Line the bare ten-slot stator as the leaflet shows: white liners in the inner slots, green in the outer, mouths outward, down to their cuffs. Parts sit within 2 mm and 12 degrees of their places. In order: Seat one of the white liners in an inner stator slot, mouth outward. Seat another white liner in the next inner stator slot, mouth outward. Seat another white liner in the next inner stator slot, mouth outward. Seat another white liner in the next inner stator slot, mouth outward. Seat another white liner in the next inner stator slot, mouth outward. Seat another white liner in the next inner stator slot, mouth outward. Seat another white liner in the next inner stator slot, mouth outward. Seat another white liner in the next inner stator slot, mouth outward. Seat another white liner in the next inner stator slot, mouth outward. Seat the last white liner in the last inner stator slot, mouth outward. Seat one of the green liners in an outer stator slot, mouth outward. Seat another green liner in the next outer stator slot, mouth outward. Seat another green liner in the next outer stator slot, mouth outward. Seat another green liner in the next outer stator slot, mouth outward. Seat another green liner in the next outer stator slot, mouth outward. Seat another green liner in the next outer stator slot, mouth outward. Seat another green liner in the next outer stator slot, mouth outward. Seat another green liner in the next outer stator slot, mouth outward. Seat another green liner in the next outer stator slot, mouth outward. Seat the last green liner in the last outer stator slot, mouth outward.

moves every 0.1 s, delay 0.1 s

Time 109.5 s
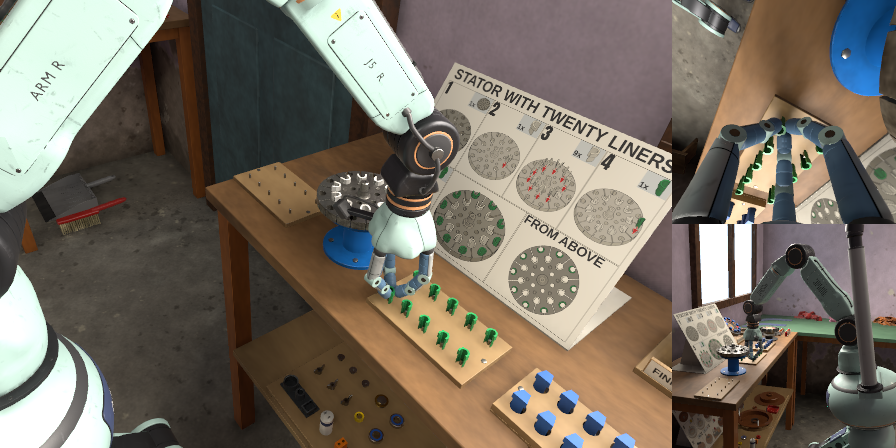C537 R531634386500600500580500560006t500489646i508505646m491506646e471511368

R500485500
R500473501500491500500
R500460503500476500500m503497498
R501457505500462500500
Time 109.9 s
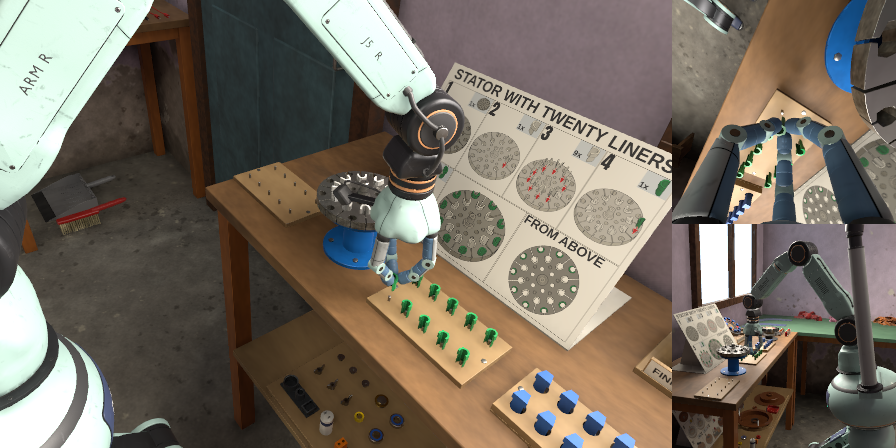C537 R531625387500600500573500568006t500489647i508505646m490506646e468508367

R502461507499451500500i496496497m504496497
R502469510499447500500t500506497i496495497m504495497
R503473515500445501500
R503479520499445501500m504496498
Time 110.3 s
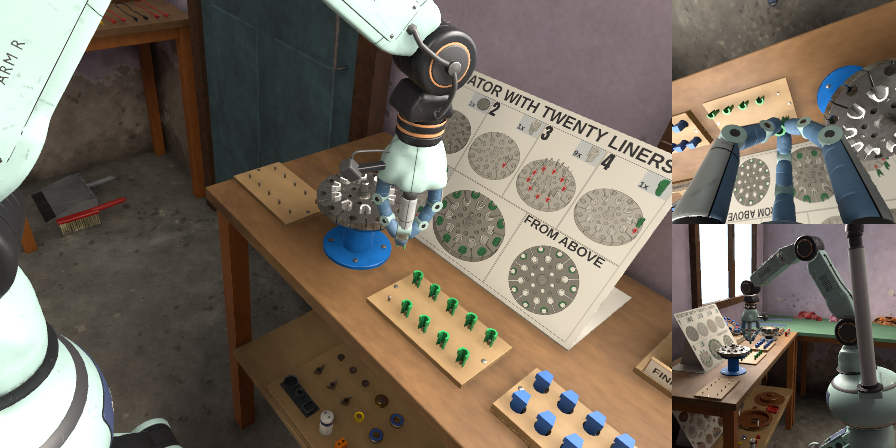C537 R532609390500600500508500600005t500489647i508505646m490506645e461503365

R505484526499443500500
R506491530500443500500
R506496532500444500500
R506499532500446500500
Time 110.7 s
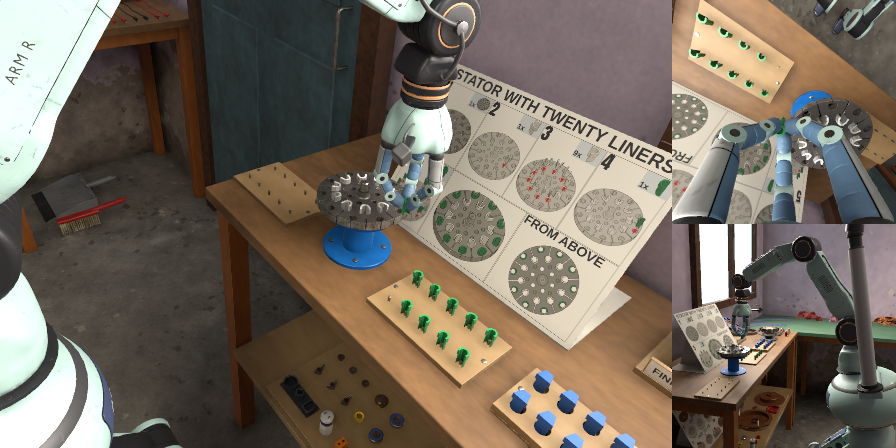C537 R533603402500600499430500571005t500489647i508504646m490506646e461504368

R506500534500448500500
R505503532500457500500
R505509528501472500500
R504513521501484500500
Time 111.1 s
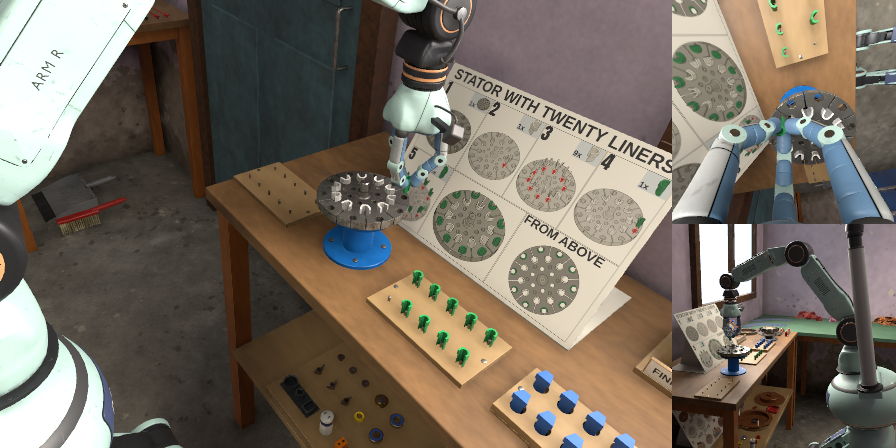C537 R535604416500600499400500509005t500489647i508504646m490506646e465509375

R502514511t500507497i497496498m503495498
R500510503500499500500
hold
R500501500
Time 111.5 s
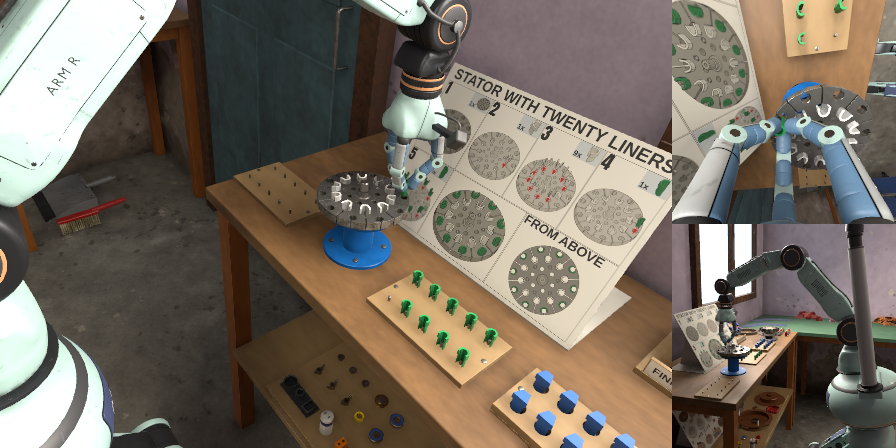C537 R536608421500600499400500500006t500489647i508505646m490506646e468513378

hold
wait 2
R500500499501491500500
R500500498500483500500
R500500498500480500500
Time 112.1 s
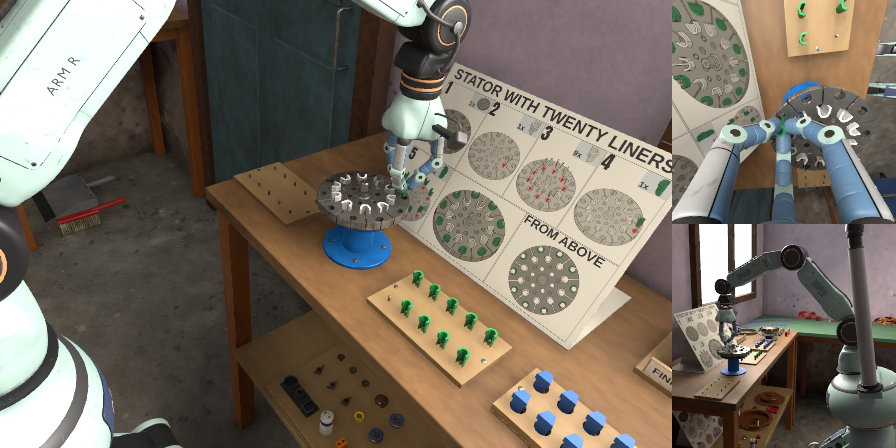C537 R536609421500600500400500495006t500489647i508505646m490506646e468513378

R500501499500481500500
R500501499500489500500
R500501500t500507496i498496498
R500501500
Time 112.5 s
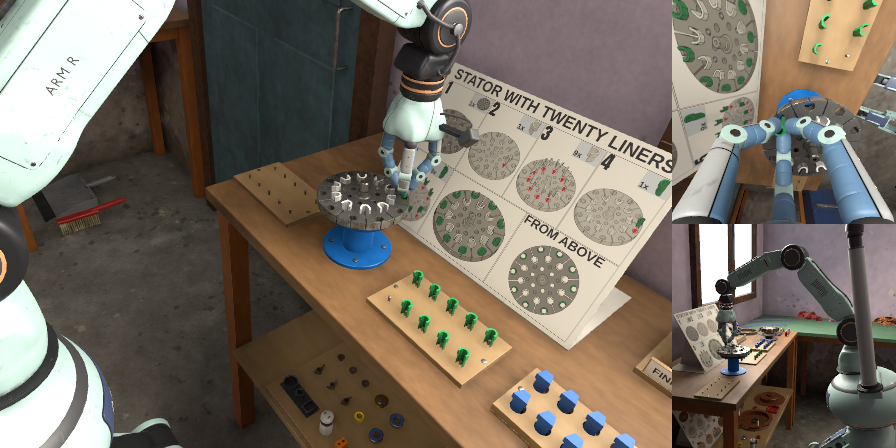C537 R536609420500600500405500470006t500489647i508505646m490506646e468513378

R500502500500500500500
R500503500
R500503500
R500502500
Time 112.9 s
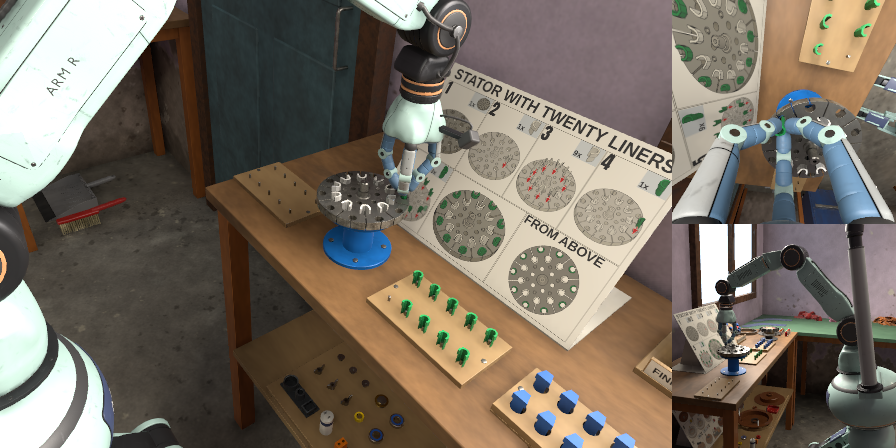C537 R536610420500600500405500470006t500489646i508505646m490506646e468513378

hold
hold
R500502500t500505498i498497499m503496498
R500504500t500502499i499499499m501499499
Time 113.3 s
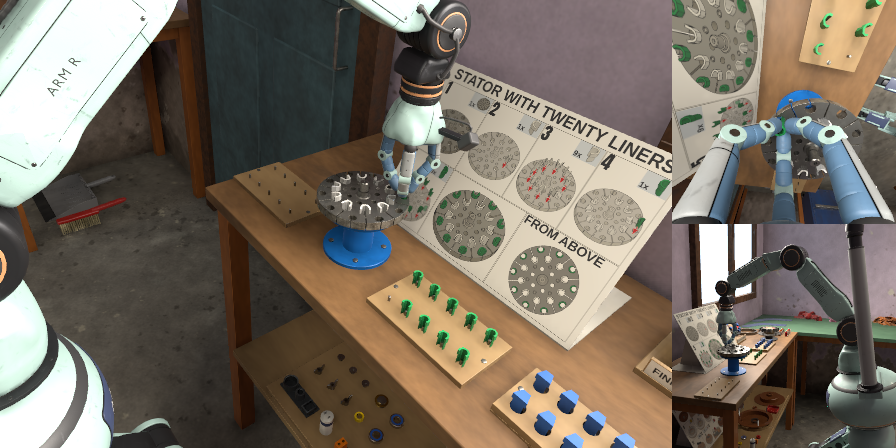C537 R536610420500600500405500470006t500489646i508505646m490506646e468513378

Rt500499500i501501500m499501500
Rt500497500i503502500m497502500
Rt500496499i504502500m495502500
Ri504502500
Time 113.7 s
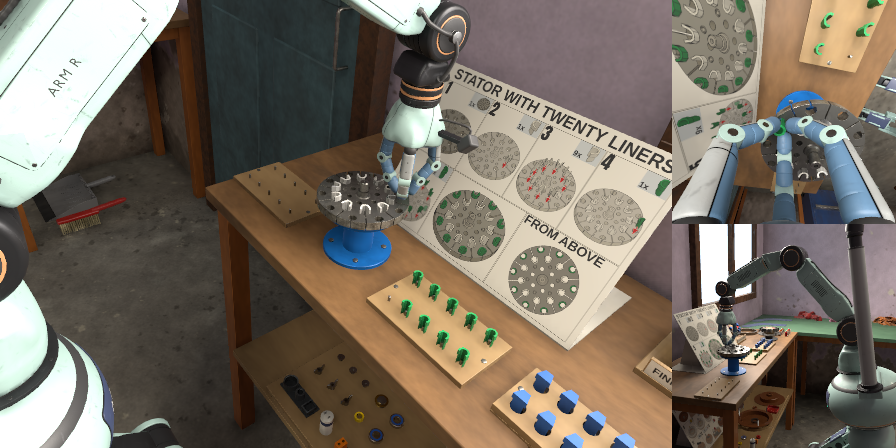C537 R536611420500600500405500470009t500486647i510506646m490507645e469514378

Rm495502501
Rt500499500
Rm496502502
Rm496502502
Rm495502502
hold
Rm495503502
R500501500
Rm494503503
R499499499
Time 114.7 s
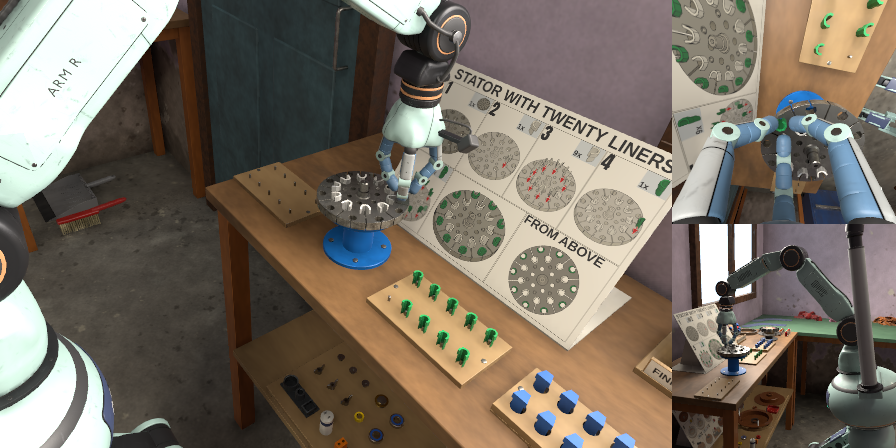C537 R536611420500600500405500470016t500484646i513508646m486508645e469514378

R499492497
R500486491500504500500
R500485478500518500500i501501500m501500500
R499487467500533500500t500499501m503499499
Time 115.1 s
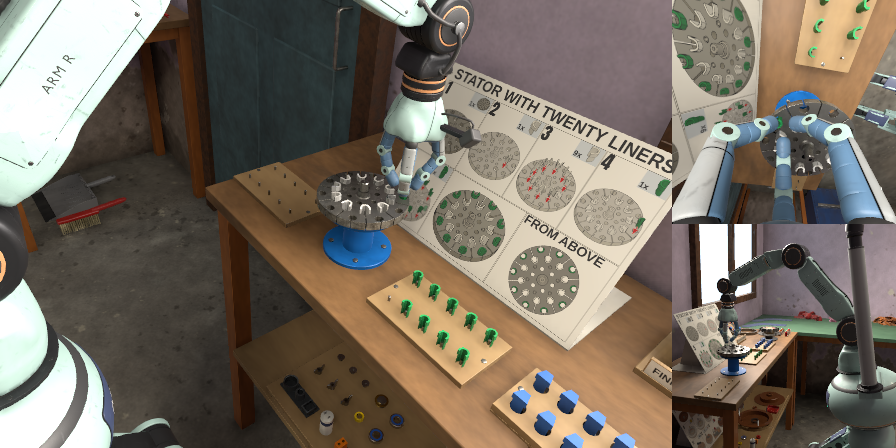C537 R536607417500600500403500476020t500484646i513508646m481510648e467512377

R499493467500543500500m504499499
R500498471500550500500i501501500
R500501474500553500500
R499502475500553500500
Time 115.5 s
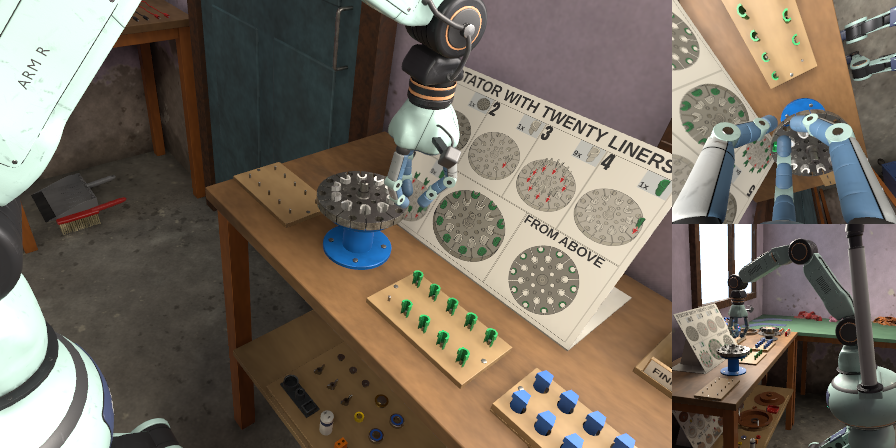C537 R536605403500600501409500542019t500483647i514509646m485509647e464507370

R499505475500553501500
R500509477500553501500
R500513479499552500500
R500515480499553500500
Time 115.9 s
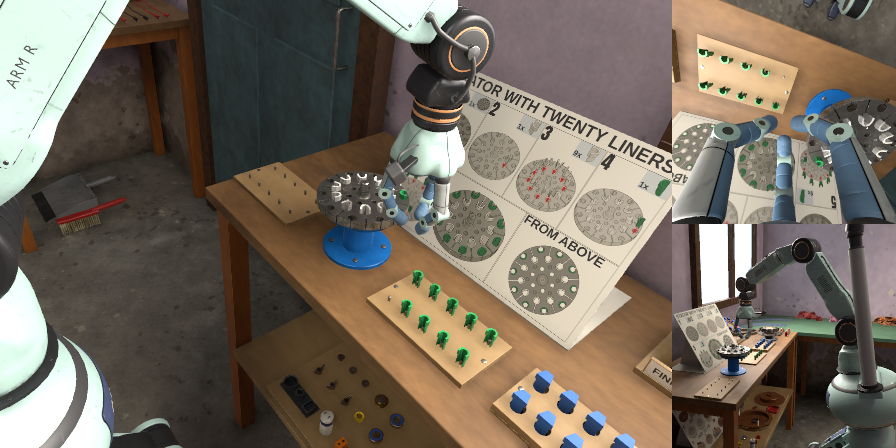C537 R536607393500600501468499595019t500483647i515509646m485509647e463505367

R500517481500554500500
R500519482500553500500
R500521483500551500500
R499524484500547500500
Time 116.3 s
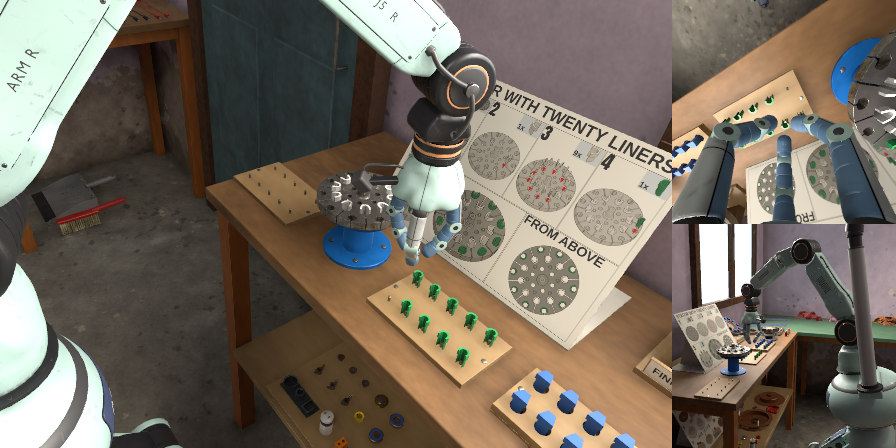C537 R536615385500600500545500589019t500483647i515509646m485509647e465506365

R499526487500534500500
R500526491500520500500
R500520495500509499500
R499514498
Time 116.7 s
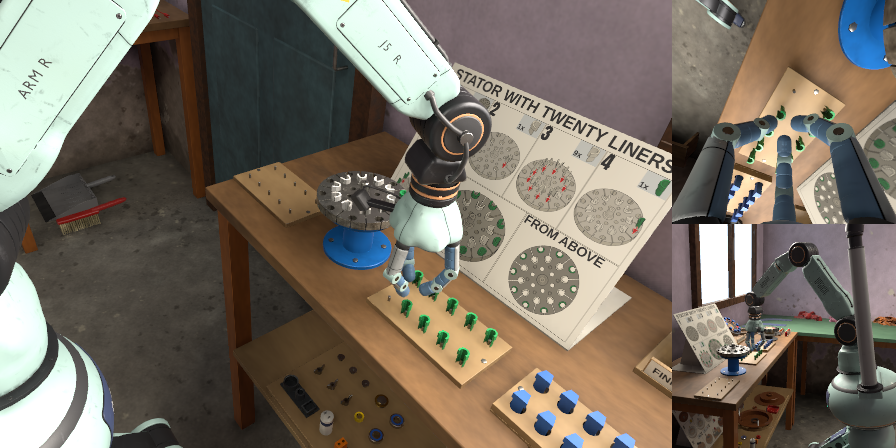C537 R536626379500600500579500561019t500483647i515509646m485509647e470509364

R500506500500500500500
hold
hold
hold
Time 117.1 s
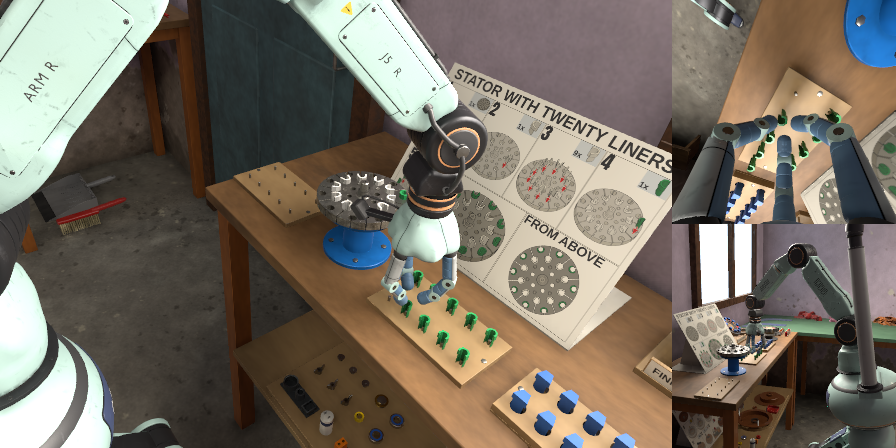C537 R536629379500600500580500560019t500483647i515509646m485509647e472511365

hold
R500506500
R500512500500499500500
R500512500
R500508500
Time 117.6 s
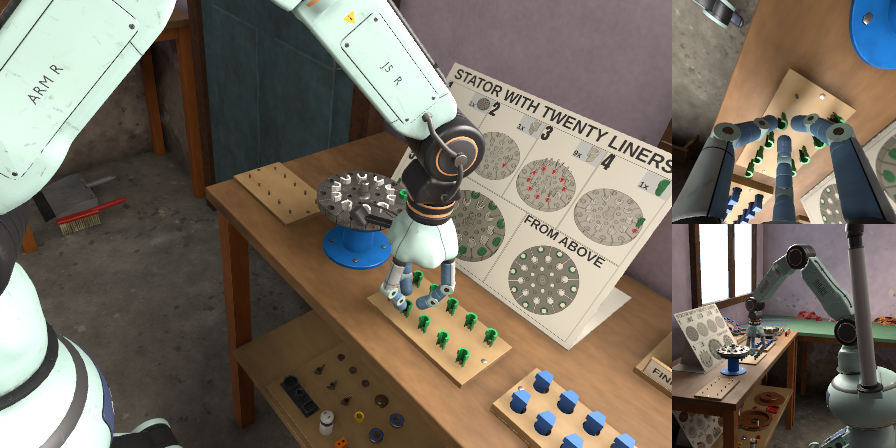C537 R536632379500600500579500561019t500483647i515509646m485509647e473512365

R500505500
hold
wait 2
Rt500505500i497498501m505497500
hold
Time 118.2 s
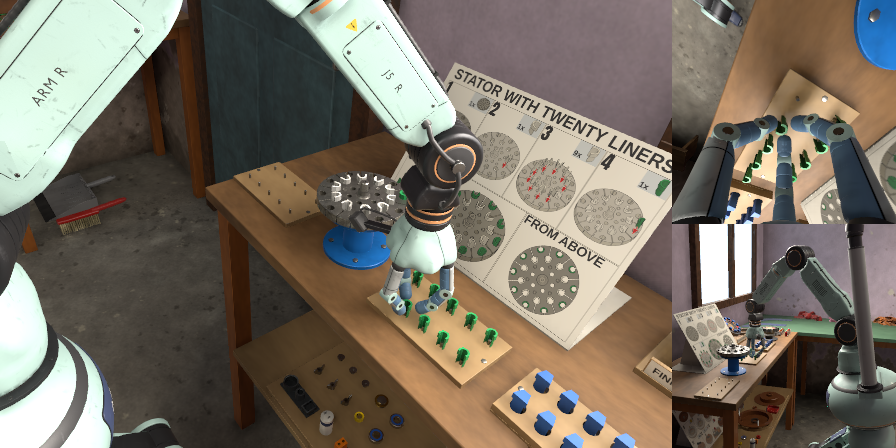C537 R536634379500600500579500561019t500483647i515509646m485509647e474513365

Rt500506500i496497500m505497500
Rt500502499m502499499
Rt500504498i495497497m505496497
Rt500506497i493496496m508495495
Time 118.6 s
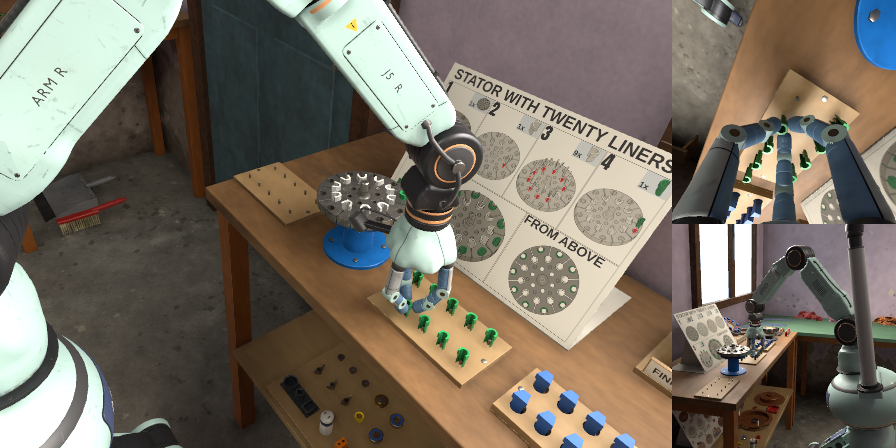C537 R536634379500600500579500561010t500488647i512507647m489507647e474513365

Rm507495496
Rm506496497
Rt500503499i496498499m503498499
hold
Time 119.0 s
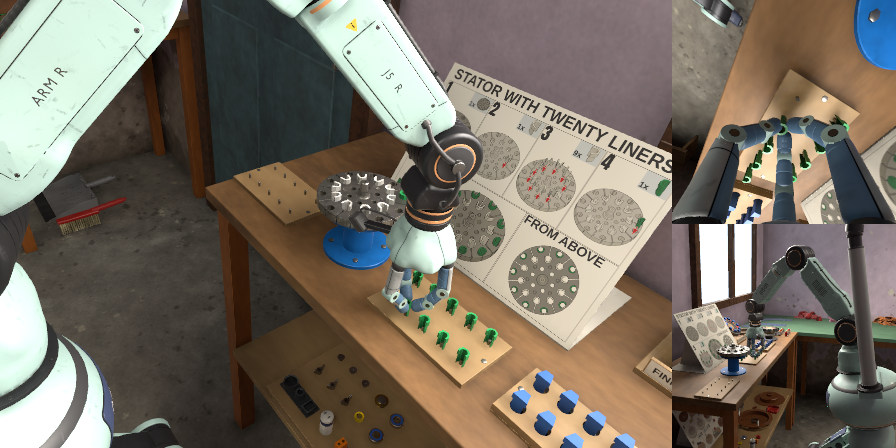C537 R536634379500600500579500561007t500489646i510506646m491506646e474513365

R500495500m503497498
R500487500i496497498
R500475502500493500500
R500463506500481500500
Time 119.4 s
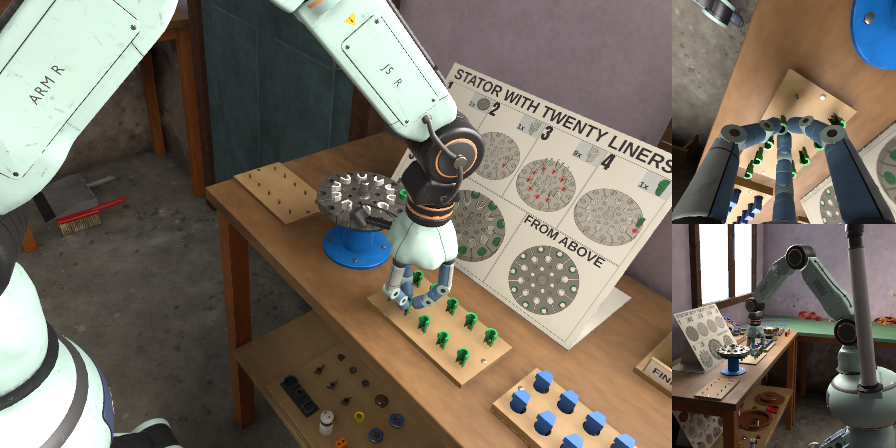C537 R536631379500600500579500561007t500488647i510506647m491506646e473511365

R499459511500467500500
R498464516499456500500
R499469521499449500500t500505498i495497497m504497498
R499473523500448501500t500505497
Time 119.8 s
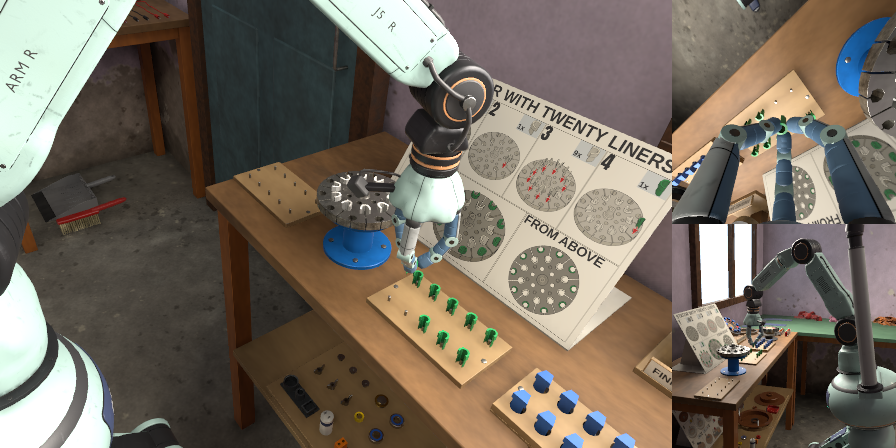C537 R536615384501600500543500590007t500488647i511506647m491506646e465506364

R499477525500448501500t500506497i494496496m505496497
R498481529500448500500i495496497
R497487533500449500500t500505498
R497494535500453500500
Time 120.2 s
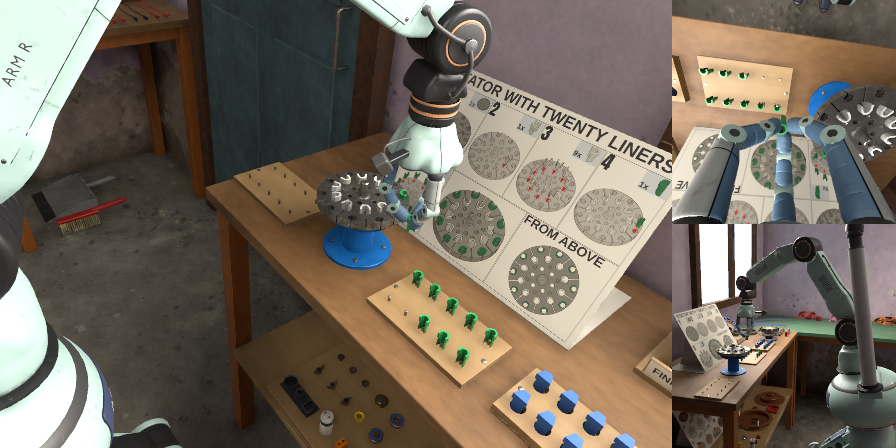C537 R535604395500600500466500594006t500489646i510506646m491506646e462504367

R498502533500463500500
R498509528500476500500
R499513519500488500500
R500513509501496500500t500504498i497497499m502498499
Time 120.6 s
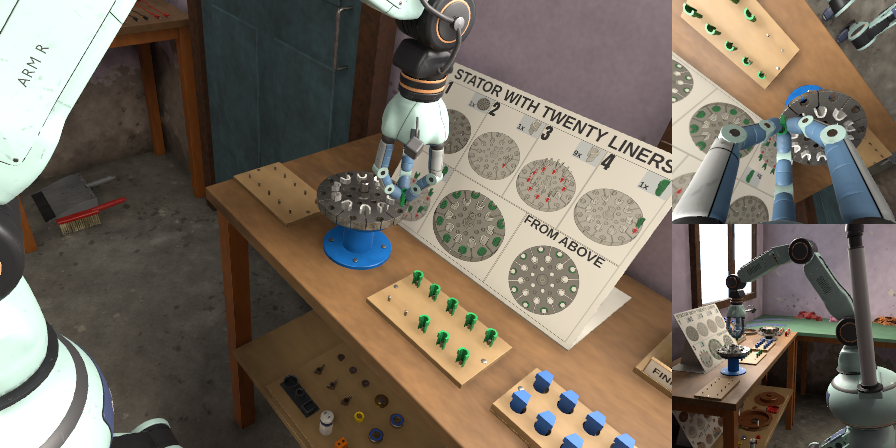C537 R533605409500600499421500561007t500489646i510506646m491505646e463507372

R500509502
R500504500500500500500i497497498
R500501500
hold
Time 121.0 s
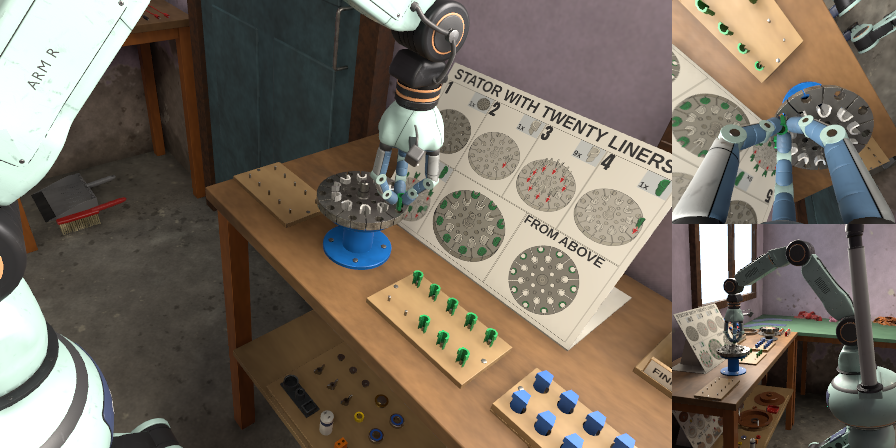C537 R533608411500600500419500558007t500489646i511506647m491506646e465509374

hold
hold
R500500500500506500500
R500500501500512500500
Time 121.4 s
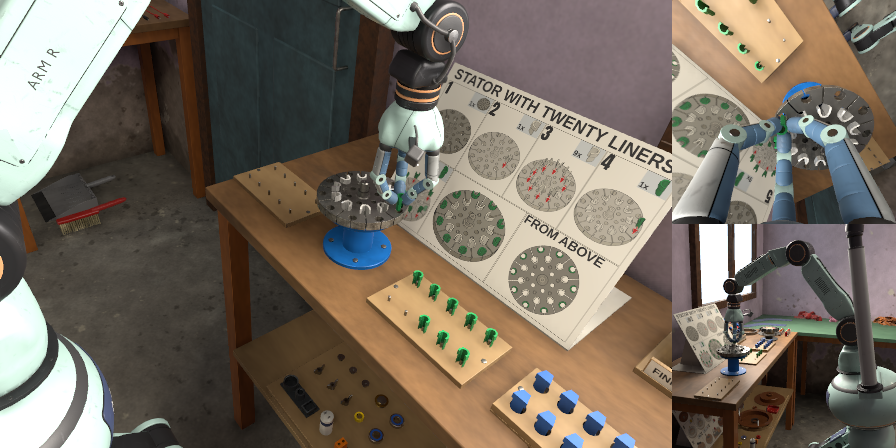C537 R533608411500600500419500558007t500489646i511506646m491506646e465509374

R500501501500514500500
R500501501500513500500
R500501501500508500500
hold
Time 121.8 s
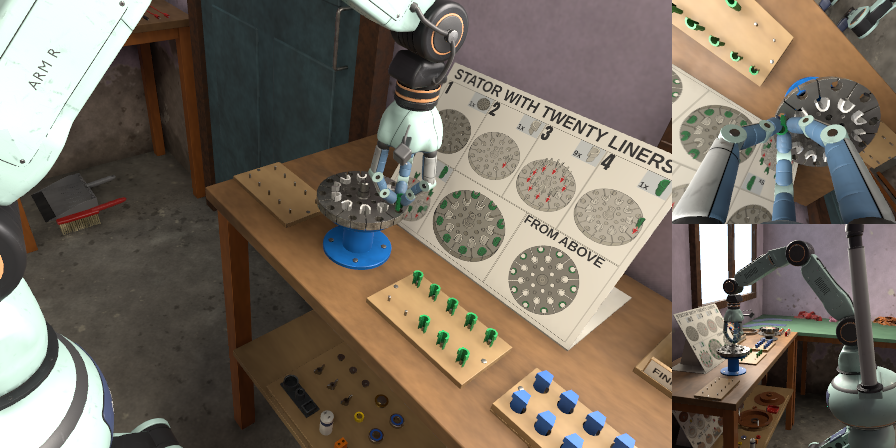C537 R533609412500600500431500573007t500489646i511506646m491506646e465509374

R500502500
hold
R500503500
R500503500
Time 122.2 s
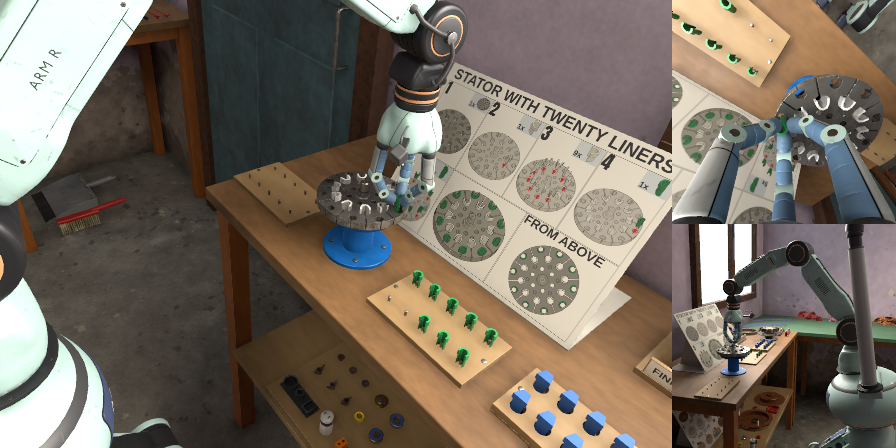C537 R533609412500600500433500574007t500489646i511506646m491506646e465509374

R500502500
hold
hold
R500502500t500503499i497498499m502498499
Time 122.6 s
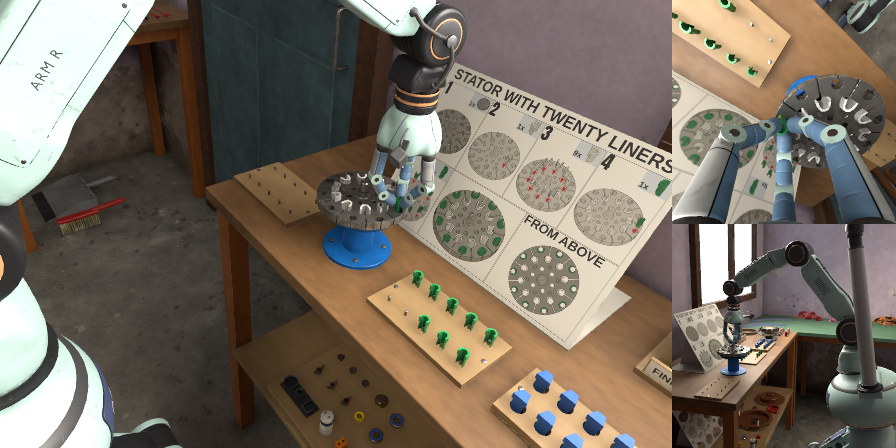C537 R533610412500600500433500574007t500489646i511506646m491506646e465509374

R500504500t500501500i499499500m501499500
R500503500t500499500i501501500m499501500
Rt500497500i503502500m497502500
Rt500496499i505503500m496502499
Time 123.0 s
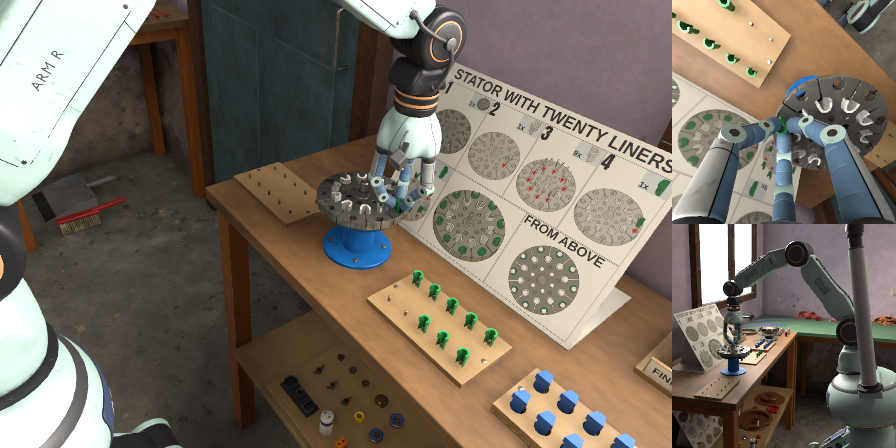C537 R533611412500600500433500574009t500487647i511506646m490506647e465509374

hold
Rm498501500
Rt500499500i505503501
Ri505503502
Ri505503502
Ri505503503
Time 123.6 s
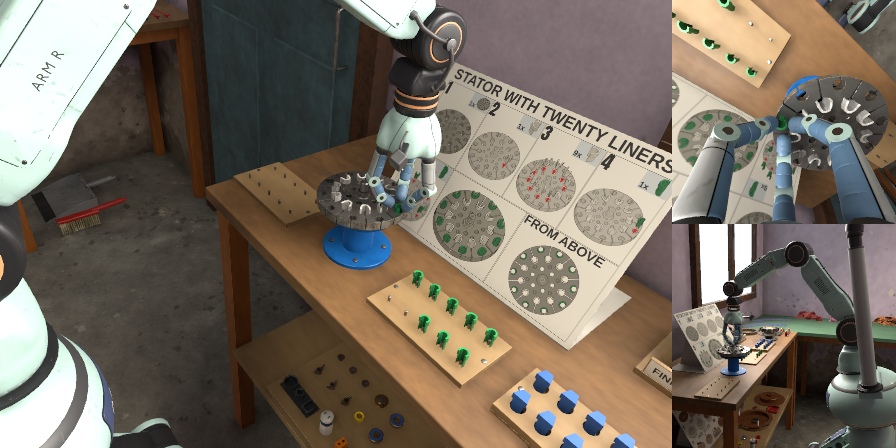C537 R533611412500600500433500574016t500483646i513507645m486508646e465510374

Ri506503503
Ri506504503
R500500500
R500494498i507504503
R500487493500502500500
R503484480500511500500i501501501m499501500
R507486467500522500500t500499500i497498499
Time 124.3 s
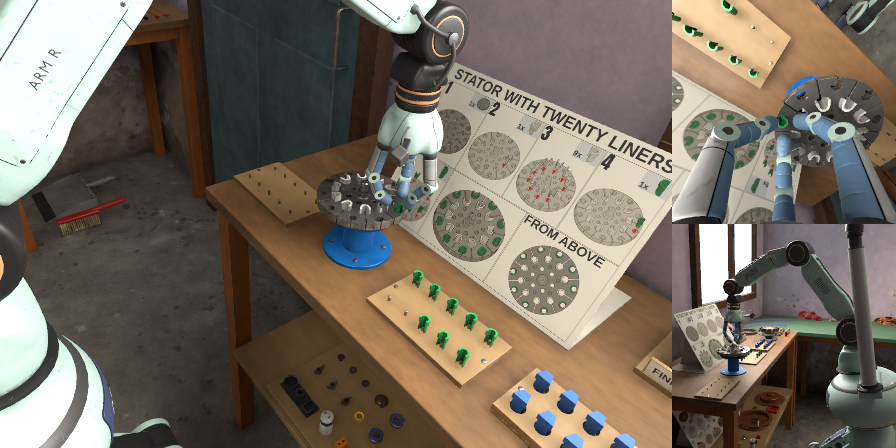C537 R533608411500600500434500575020t500483646i519511648m486508646e464508373

R508495461500535500500i496498499
R507505462500545500500i497498499
R507512464500549500500
R506517465500550500500
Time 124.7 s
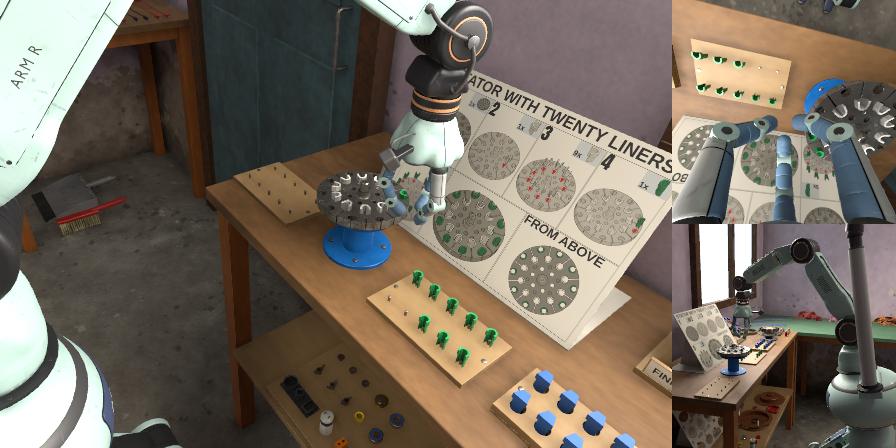C537 R537606395500600500477500597020t500483646i516509647m485509646e464506367

R506521468500549500500
R506523469500549500500
R505523472500542500500
R504524475499536500500
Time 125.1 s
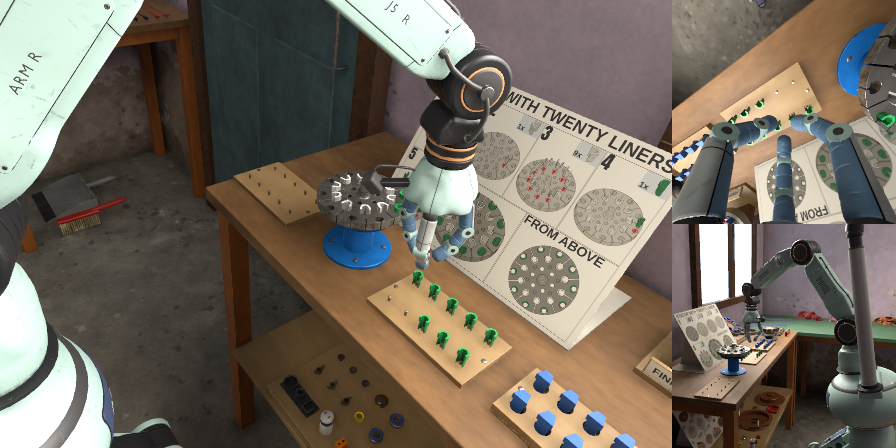C537 R540615381500600500550500587019t500482646i516509647m485509646e468507364

R503525482499524500500
R502525489500513499500
R501519494500505499500
R500512497
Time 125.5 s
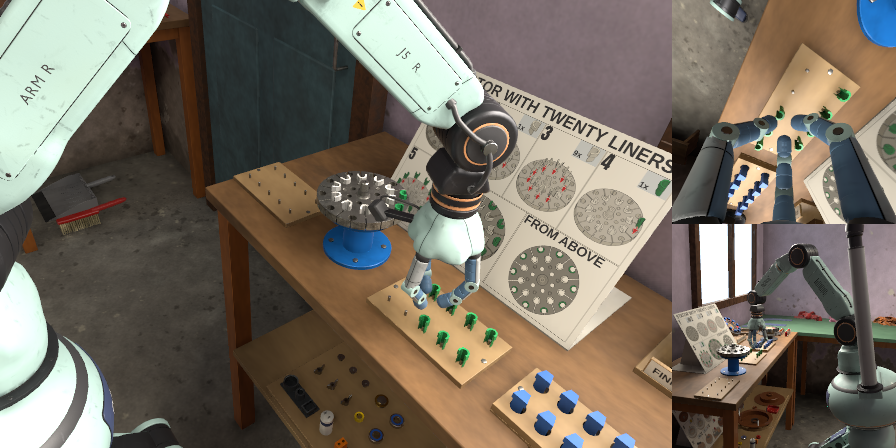C537 R542625373500600500579500561019t500482646i516509647m485509646e473511362

R500506500
R500502501500500500500
R500500500
hold
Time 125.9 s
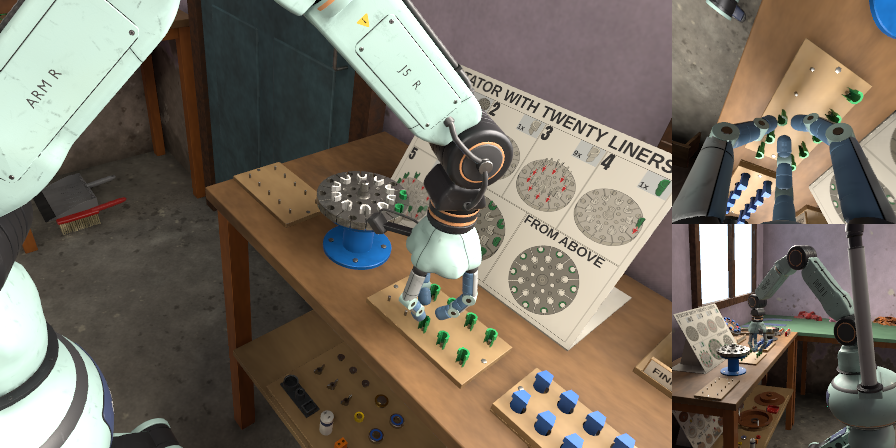C537 R542629372500600500580500560019t500482646i516509647m485509646e475512362

hold
hold
R500506500
R500511500500499500500
R500512500
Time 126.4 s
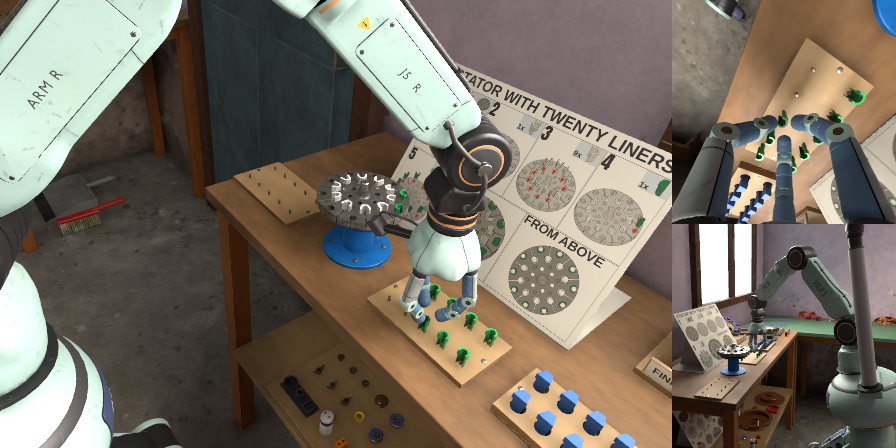C537 R542631372500600500580500560019t500482646i516509647m485509646e475513362

R500508500
R500505500
hold
hold
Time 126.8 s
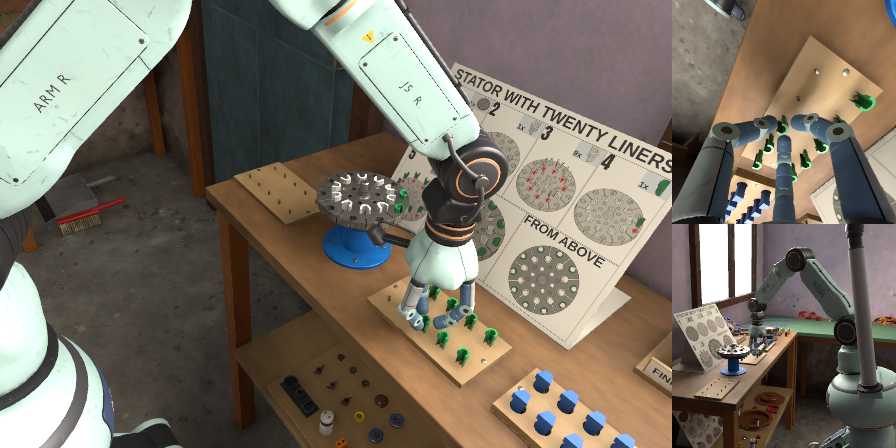C537 R542634372500600500579500561019t500482646i516509647m485509646e477514362

hold
Rt500504501i495497500m504498501
hold
Rt500505500i495497500m504497500
Rt500502499i498499499m502498499
Rt500505498i494497497m506496497
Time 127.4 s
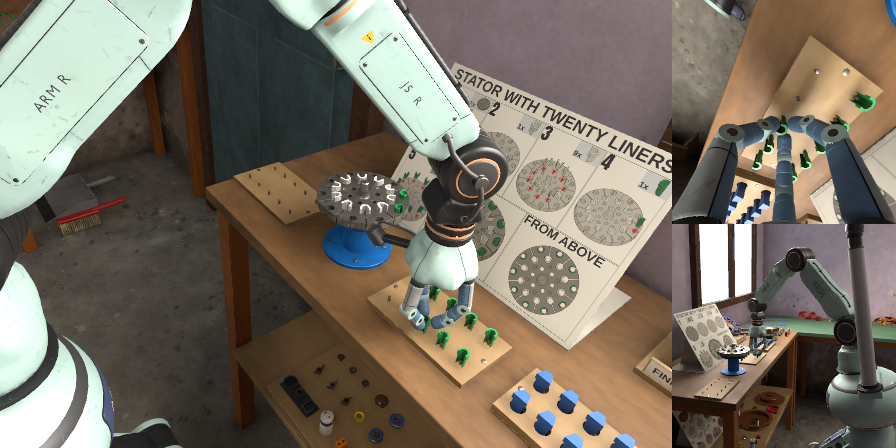C537 R542634372500600500579500561011t500486647i511506647m488507647e477514362

Rt500506497i492496496m508495496
hold
Ri495496497m506496497
hold
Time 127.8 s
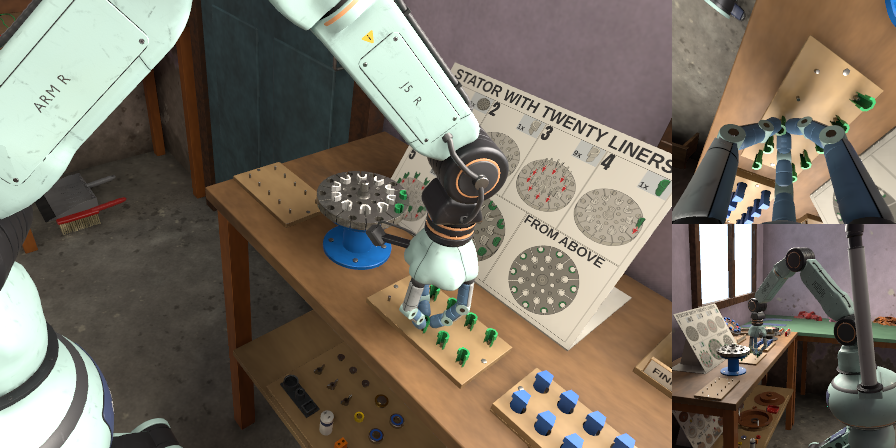C537 R542634372500600500579500561006t500488646i509506646m490506646e477514362

hold
R500495500
R500487500
R499475503500495500500
